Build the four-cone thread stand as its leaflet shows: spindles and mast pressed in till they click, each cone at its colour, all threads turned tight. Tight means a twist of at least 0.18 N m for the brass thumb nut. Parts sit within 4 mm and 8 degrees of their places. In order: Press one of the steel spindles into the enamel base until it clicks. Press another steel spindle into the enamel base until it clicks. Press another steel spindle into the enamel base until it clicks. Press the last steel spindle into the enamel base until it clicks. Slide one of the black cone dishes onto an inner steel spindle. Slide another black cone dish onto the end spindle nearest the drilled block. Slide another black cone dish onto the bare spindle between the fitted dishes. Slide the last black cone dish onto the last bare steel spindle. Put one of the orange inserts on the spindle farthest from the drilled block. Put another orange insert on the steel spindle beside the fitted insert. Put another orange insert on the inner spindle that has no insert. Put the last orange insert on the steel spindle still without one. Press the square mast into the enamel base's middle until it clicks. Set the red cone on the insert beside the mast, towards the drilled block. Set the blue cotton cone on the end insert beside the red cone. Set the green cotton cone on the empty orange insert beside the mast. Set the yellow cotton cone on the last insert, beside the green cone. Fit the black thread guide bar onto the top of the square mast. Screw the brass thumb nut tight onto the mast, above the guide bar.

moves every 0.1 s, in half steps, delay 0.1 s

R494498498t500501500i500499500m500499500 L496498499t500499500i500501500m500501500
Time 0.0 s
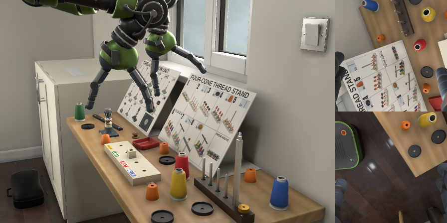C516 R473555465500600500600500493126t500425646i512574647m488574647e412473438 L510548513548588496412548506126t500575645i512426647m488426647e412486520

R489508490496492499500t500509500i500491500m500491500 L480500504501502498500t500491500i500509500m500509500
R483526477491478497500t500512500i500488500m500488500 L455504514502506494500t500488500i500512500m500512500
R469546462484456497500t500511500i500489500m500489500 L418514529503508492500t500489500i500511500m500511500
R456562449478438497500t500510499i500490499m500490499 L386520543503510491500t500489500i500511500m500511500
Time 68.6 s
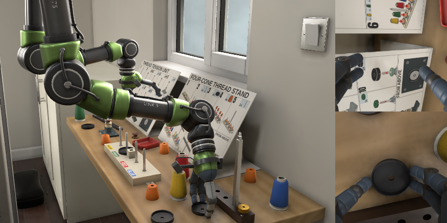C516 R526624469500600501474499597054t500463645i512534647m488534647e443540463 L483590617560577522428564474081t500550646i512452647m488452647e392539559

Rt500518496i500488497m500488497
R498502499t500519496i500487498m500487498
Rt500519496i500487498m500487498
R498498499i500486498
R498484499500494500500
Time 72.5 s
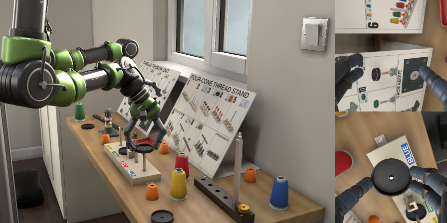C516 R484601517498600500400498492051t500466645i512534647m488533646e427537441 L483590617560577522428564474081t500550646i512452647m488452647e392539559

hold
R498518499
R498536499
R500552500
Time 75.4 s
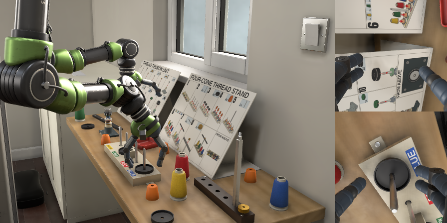C516 R485614516498600500400498497071t500454645i512543647m488543646e427537442 L483590617560577522428564474081t500550646i512452647m488452647e392539559

R500472420496554499500
R499470400496564499500
R499472386496572499500
R506476379496578499500
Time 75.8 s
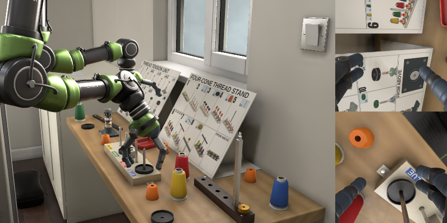C516 R485609501498600500405498532072t500455645i512543647m488543646e423536438 L483590617560576522428564474081t500550646i512452647m488452647e392539559

R511484377497580497500
R521494378499582497500
R528502381499582497500
R540512389501582498500
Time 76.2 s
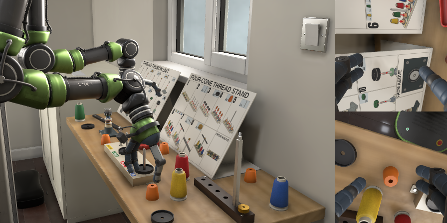C516 R487606479499600500432499573072t500455645i512543647m488543646e412533438 L483590617561576522428564474081t500550646i512452647m488452647e392539559

R548520398501580498500
R555528415501574498500
R553530432500566500500
R538532458498546499500
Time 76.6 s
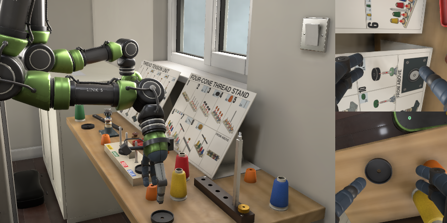C516 R496610462500600502474498597072t500455645i512543647m488543646e409535452 L483590617560576522428564474081t500550646i512452647m488452647e392539559

R520532477498528499500
R504524493
hold
R498502499
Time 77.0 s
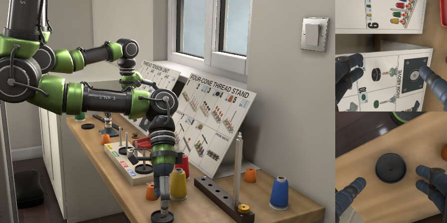C516 R500615458500600502491498600072t500455645i512543647m488543646e416537457 L483590617560577522428564474081t500550646i512452647m488452647e392539559

hold
hold
R498516499
R499532497
R499540497499500502500
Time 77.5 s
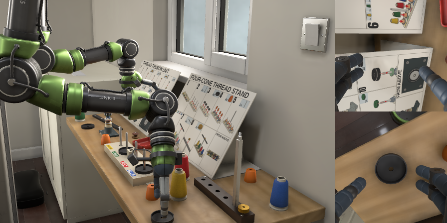C516 R499616458500600502491498600072t500455645i512543647m488543646e416537457 L483590617560577522428564474081t500550646i512452647m488452647e392539559

R499538497t500505500i500496500m500496500
R498530499i500495500m500495500
R498522499t500505500m500495500
R498512499t500505500i500495500m500495500
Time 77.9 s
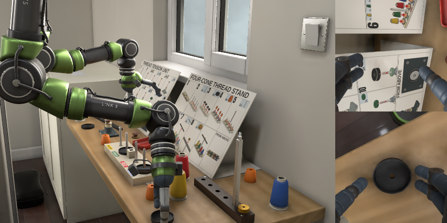C516 R499623458499600501491499600066t500458645i512541647m488541646e419538458 L483590617560577522428564474081t500550646i512452647m488452647e392539559

Rt500505500i500495500m500495500
Rt500505500i500495500m500495500
Rt500505500i500495500m500495500
Rt500505500i500495500m500495500
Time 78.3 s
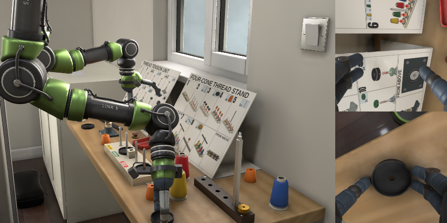C516 R499624457500600501491499600057t500462645i512537647m488535647e419538458 L483590617560576522428564474081t500550646i512452647m488452647e392539559

Rt500501500i500495500m500499500
Ri500495500m500501500
Ri500499500m500499500
Rt500508499i500495499m500493499
Rt500515497i500490498m500488498
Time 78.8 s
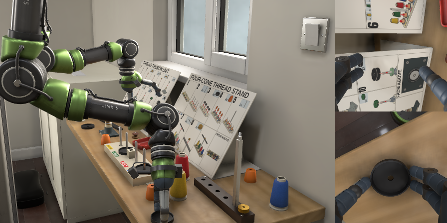C516 R499624458499600501491499600055t500462645i512534647m488534647e419538458 L483590617560576522428564474081t500550646i512452647m488452647e392539559

Rt500520496i500486497m500486497
R498498499t500518496
R497480501500496500500t500518496i500485497m500486497
R495454509500488500500
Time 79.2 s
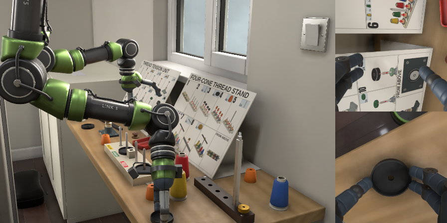C516 R499624458499600501491499600051t500465645i512533646m488532646e419538458 L483590617560577522428564474081t500550646i512452647m488452647e392539559

R487426531500470500500
R480406559502450501500
R471402585502432501500
R467408603502422501500
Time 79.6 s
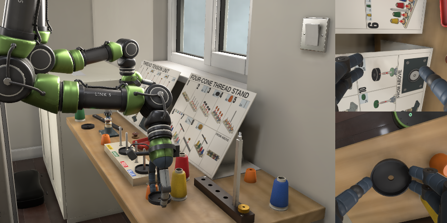C516 R497610464499600501470499595051t500465645i512533646m488532646e414537454 L483590617560577522428564474081t500550646i512452647m488452647e392539559

R464420617502418501500
R461430626502416501500
R459442632504414501500
R457454636503414503500
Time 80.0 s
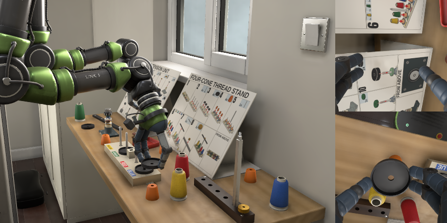C516 R491596485499600500428499569051t500465645i512533646m488532646e413535442 L483590617560576522428564474081t500550646i512452647m488452647e392539559

R456466639503416503500
R457476644502416501500
R456488646502416501500
R456500641502420501500
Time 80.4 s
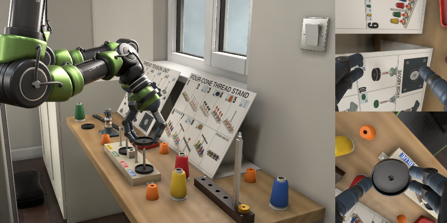C516 R484590510498600499403498523051t500465645i512533646m488532646e425536439 L483590617560577522428564474081t500550646i512452647m488452647e392539559

R462514622504428501500
R469526597504440501500
R480536559501458503500
R490538528501476503500
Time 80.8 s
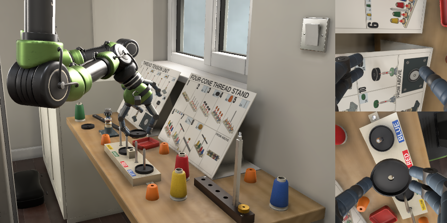C516 R478593531498600499402498481051t500465645i512533646m488532646e433539446 L483590617560577522428564474081t500550646i512452647m488452647e392539559

R497528509
hold
hold
hold
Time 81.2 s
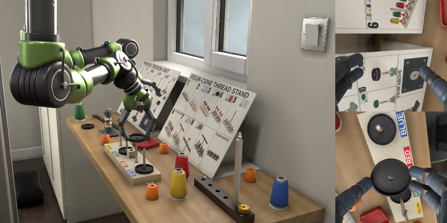C516 R477598533497600499403497474051t500465645i512533646m488532646e434539448 L483590617560577522428564474081t500550646i512452647m488452647e392539559

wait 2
R494500498
R494502498
R494506498
R498510499
R498510499
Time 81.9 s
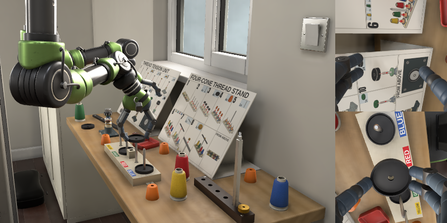C516 R477598533497600499403497474051t500465645i512533646m488532646e434539448 L483590617560577522428564474081t500550646i512452647m488452647e392539559

R498510499
R498510499
R498508499
hold
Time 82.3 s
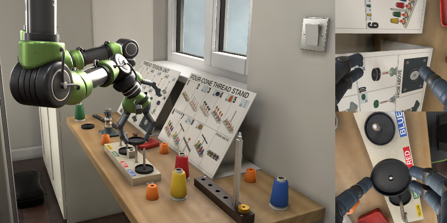C516 R477600533497600499403497474051t500465645i512533646m488532646e434539448 L483590617560577522428564474081t500550646i512452647m488452647e392539559

hold
hold
R499518497
R499536497
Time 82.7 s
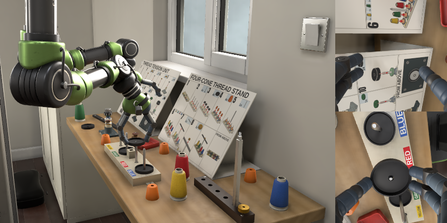C516 R477601534497600499403497474051t500465645i512533646m488532646e434539448 L483590617560577522428564474081t500550646i512452647m488452647e392539559

R499552497
R500556500
R500556500
R498550499
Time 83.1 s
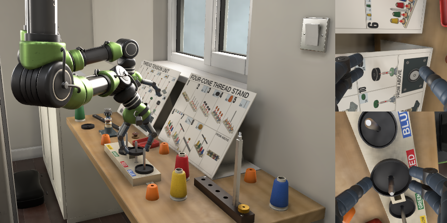C516 R477610533497600499403497474051t500465645i512533646m488532646e434539449 L483590617560577522428564474081t500550646i512452647m488452647e392539559

R498538499
R498528499
hold
R499506497
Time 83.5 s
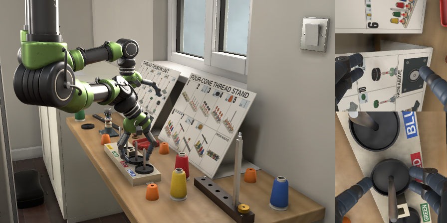C516 R477617534497600499403497474051t500465645i512533646m488532646e434539450 L483590617560577522428564474081t500550646i512452647m488452647e392539559

hold
hold
R499502497500498500500t500508499i500492499m500492499 L483488518506502508500t500496500i500504500m500504500
Rt500501500i500499500m500499500 L466476537511506517500
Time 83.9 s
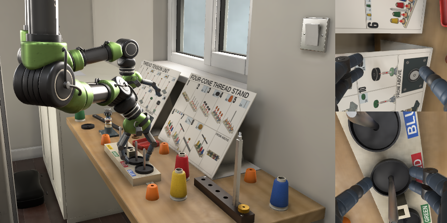C516 R477617534497600499403497474051t500465644i512533646m488532646e434539450 L483590617560577522428564474081t500550646i512452647m488452647e392539559

Rt500498500i500501500m500501500 L436470563516508529500t500501500i500499500m500499500
Rt500497500i500502500m500502500 L412472578517510536500t500493500i500505500m500505500
Rt500496500i500503500m500503500 L389488582513510541500t500498500i500502500m500502500
R498498499t500494501i500506500m500507500 L375506573508510543500t500491499i500507499m500507499
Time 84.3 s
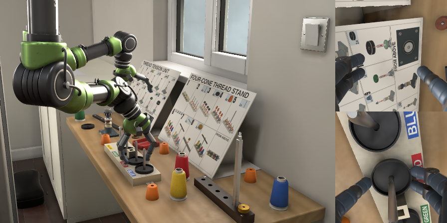C516 R477617533498600499404498473055t500463644i512536647m488535647e434539450 L471586629548584526417553484072t500545646i512456647m488456647e394540560

R499482497t500493501 L367528560500510542500t500501500i500500499m500500499
R499460496t500496501i500503500m500504500 L365544547493508540500t500502500i500499500m500499500
R503434480501500498500t500499500 L365560536487508538500
R507414462t500501500 L366568526482506534500
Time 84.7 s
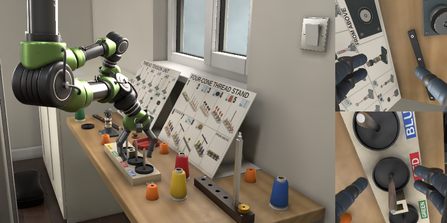C516 R477613533497600499404497473067t500457645i512541647m488541647e434539449 L447591640528593523405531489070t500544646i512457646m488457646e396540560

R512400447501500496500 L369574518479506531500i500499500m500499500
R517396445 L371576513478504528500
R518412453501502498500 L385572509478504526500
R515434469499502497500 L405562505480504523500
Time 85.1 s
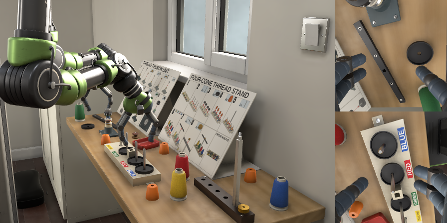C516 R479596525499600500404499473066t500458645i512541647m488541647e430537441 L424605643511599509401512490072t500545646i512456647m488456647e398540561

R510462484 L438552502484504516500
R504482493 L466542501490502509500
L487526500
R499500497500500500500 L496512499
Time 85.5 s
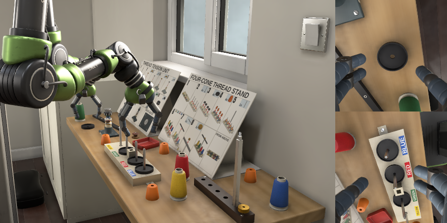C516 R481589522500600500403500474066t500458645i512541647m488541647e428537439 L413614644502600500400502492072t500545646i512456647m488456647e400540566

hold
hold
hold
hold
L498516499
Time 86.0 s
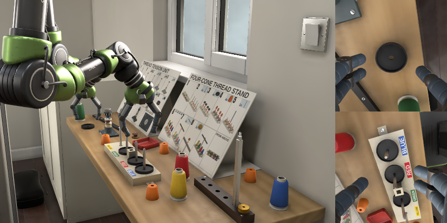C516 R481589522500600500403500474066t500458645i512541647m488541647e428537439 L413615644502600500400502491072t500545646i512456647m488456647e400540566

L496532499
L496542499
L498538499t500496500i500504500m500504500
L498530499t500495500i500505500m500505500
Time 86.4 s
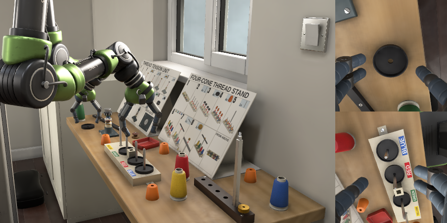C516 R481589522500600500403500474066t500458645i512541647m488541647e428537439 L413620644502600500400502491072t500545646i512456647m488456647e401540567

L500522500i500505500m500505500
Lt500495500i500505500m500505500
Lt500495500i500505500m500505500
L501504498500500500500i500505500m500505500
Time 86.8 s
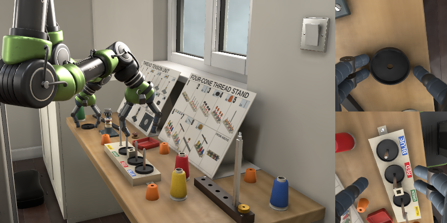C516 R481589522500600500403500474066t500458645i512541647m488541647e428537439 L413624644501600500400501491062t500541646i512461647m488461647e401540569

Lt500495500i500505500m500505500
Lt500495500i500505500m500505500
Li500505500m500505500
Lt500499500i500505500m500505500
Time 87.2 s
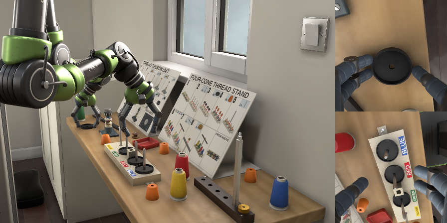C516 R481589522500600500403500474066t500458645i512541647m488541647e428537439 L413624644501600500400501491055t500539646i512467647m488467647e401540569

Lt500496500i500502500m500502500
Lt500489498i500506498m500507498
Lt500481496i500511497m500511497
L499502497t500480496i500512497m500512497
L499498497t500481496i500513497m500513497
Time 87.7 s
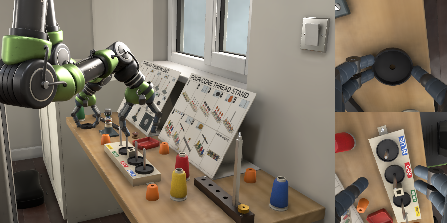C516 R481589522500600500403500474066t500458645i512541647m488541647e428537439 L413624644501600500400501491051t500537645i512469646m488469646e401540569

L501480498501504498500
L503456499501510498500i500514497m500514497
L516422503499524497500
L532398505496540499500
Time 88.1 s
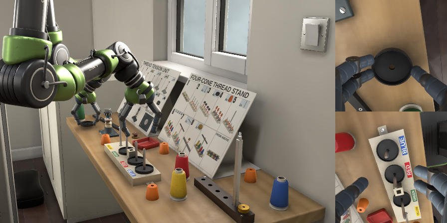C516 R481589522500600500403500474066t500458645i512541647m488541647e428537439 L413619644502600500400502495051t500537645i512469646m488469646e401540567

L554386504492556499500
L573384498491566501500
L589392486489574501500
L600402473487578500500
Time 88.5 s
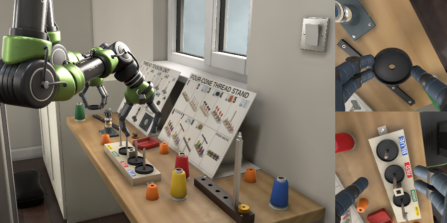C516 R481589522500600500403500474066t500458645i512541647m488541647e428537439 L423599644501600495404502529051t500537645i512469646m488469646e400540565

L605416454485582499500
L608428440485584499500
L603442423488586498500
L596456411489588494500
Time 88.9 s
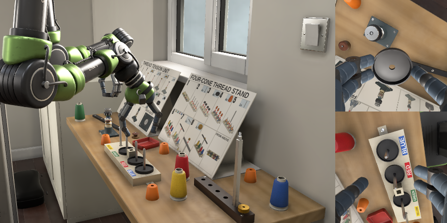C516 R481589522500600500403500474066t500458645i512541647m488541647e428537439 L442585636496599488431506572051t500537645i512469646m488469646e400540565

L587470395490588492500
L576482384491588490500
L563496374493588489500
L549506365496586488500
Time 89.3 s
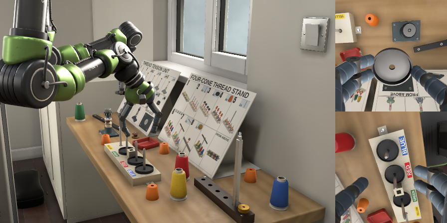C516 R481589522500600500403500474066t500458645i512541647m488541647e428537439 L457580617492599486479512597051t500537645i512469646m488469646e396540562

R498498499 L532518359498584487500
L517526358501582485500
L502538359503578484500
L489546365505574485500
